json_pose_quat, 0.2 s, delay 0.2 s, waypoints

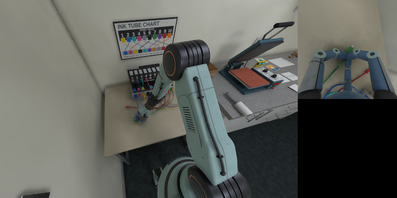R 404 191 875, -7 61 -79, 82 48 30, 1, tips 0 -10 132, 5 3 130, -8 6 132. Base. Head -14 52. Camera 43 191 1556, 60 -15 -78, -25 -97 0
{"arm": {"position": [0.404, 0.191, 0.875], "rotation": [0.180, -0.431, -0.842, -0.271], "gripper": 0.001, "thumb": [0.000, -0.010, 0.132], "index": [0.005, 0.003, 0.130], "middle": [-0.008, 0.006, 0.132]}, "base": [0.000, 0.000, 0.000], "head": [-0.251, 0.899]}

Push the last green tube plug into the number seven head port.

{"arm": {"position": [0.363, 0.162, 0.884], "rotation": [0.171, -0.475, -0.814, -0.287], "gripper": 0.000, "thumb": [0.000, -0.003, 0.128], "index": [-0.001, -0.001, 0.125], "middle": [0.001, 0.000, 0.126]}, "head": [-0.260, 0.895]}
